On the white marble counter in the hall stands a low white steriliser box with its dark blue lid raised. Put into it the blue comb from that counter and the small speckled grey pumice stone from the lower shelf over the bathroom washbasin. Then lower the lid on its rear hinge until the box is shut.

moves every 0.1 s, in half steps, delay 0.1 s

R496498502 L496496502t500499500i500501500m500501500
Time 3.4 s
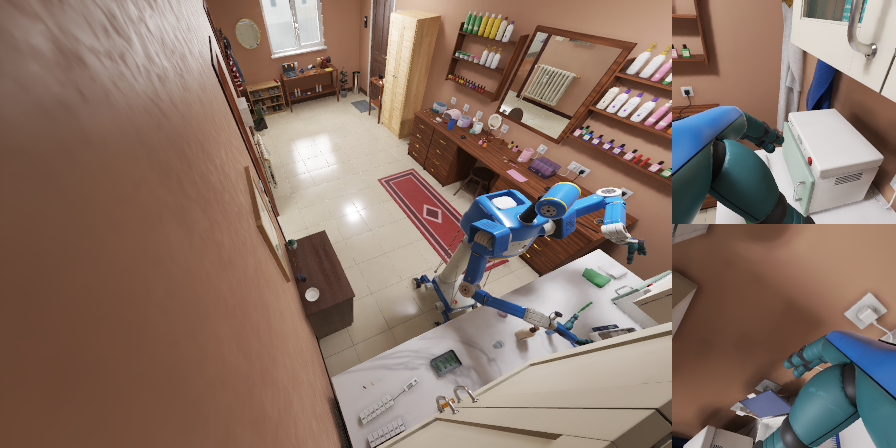C551 R773805322597501525523531408096t515488623i521606624m504606625e680842391 L871778402530572438410500456096t515512623i521394624m504394625e878754488

L498504496493500514500t500489501i500512501m500512500
L499518489483502535500t500488501i500514501e503532525
L501530484477502553500t500486501i500513500m500512500e505552538
L500536482473504559500t500487500i500512500m500512500e502560541
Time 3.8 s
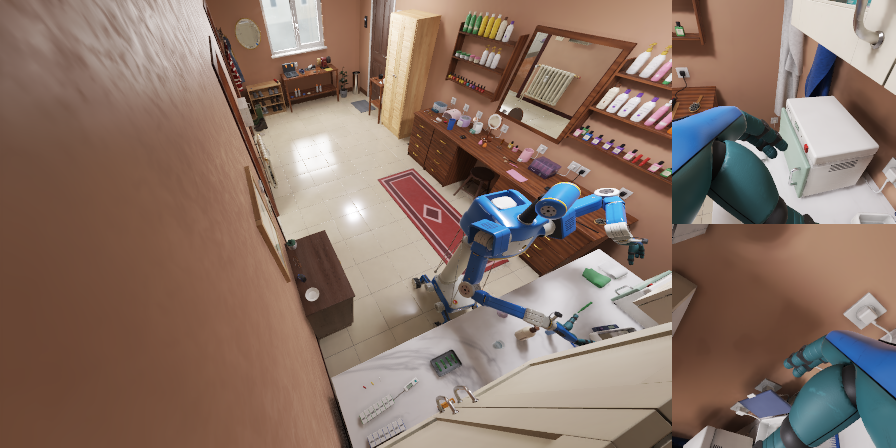C551 R773805322597501525523532408096t515488623i521606624m504606625e679842391 L871781399516571432412479458077t515499624i521409625m504406625e879759492

L500538482474502561500t500488500i500510500m500512500e499556545
R499496503 L499538480471502560500t500495500i500505500m500505500
L499536480473502559500t500496500i500503500m500505500
L499538479473504559500t500493500i500505500m500502500
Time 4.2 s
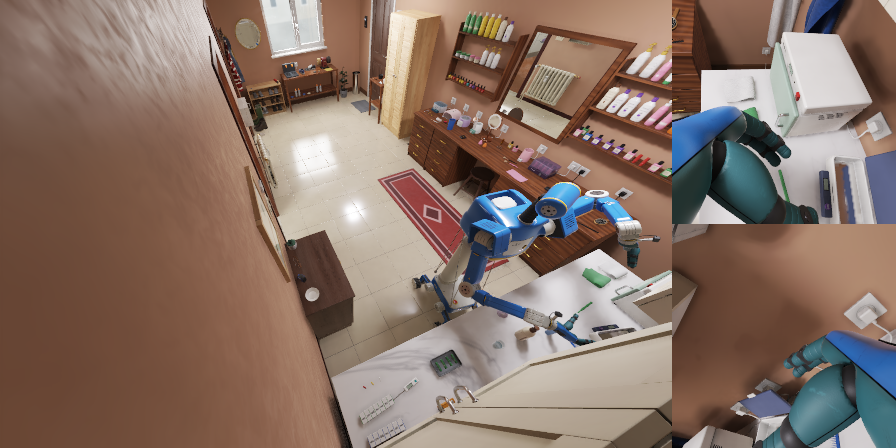C551 R773805323597501525523532408096t515488623i521606624m504606625e679842391 L870789395488558420428439467057t515489625i521418625m504417625e878770500

L497538479473504559500t500501500i500501500m500501500
L496538478473504559500t500492499i500505499m500504499
L498538477473502559500t500501500i500498500m500501500e488548526
L497538475473500559500e489544519
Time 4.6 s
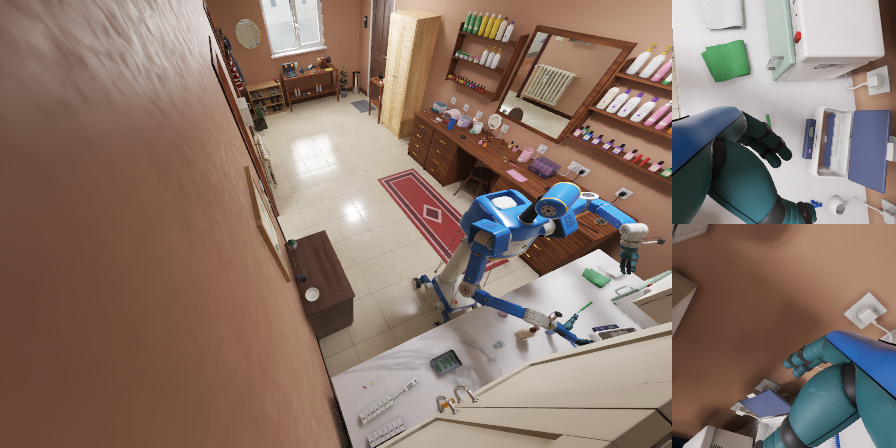C551 R773805323597501525523532408096t515488623i521606624m504606625e679842391 L869795390469538413454414479048t515484624i521422625m504420625e876778505

L497538475473496559500t500504500
L494536474473490559500
L493534472475484559500
L493532470477482558500
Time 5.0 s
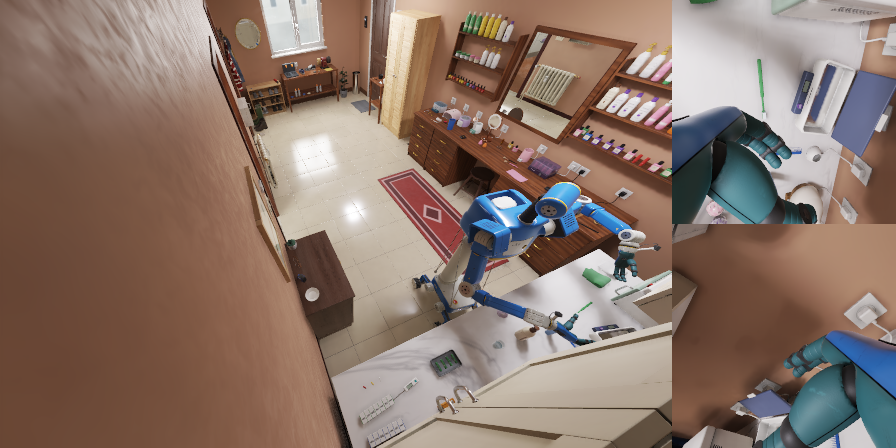C551 R773805322597501525523532408096t515488623i521606624m504606625e679842391 L869802384464507407492400495053t515487624i521419625m504419625e874787508

L493532468477482558500
L493532466477482558500
L492532464477482558500
L490534460477482558500
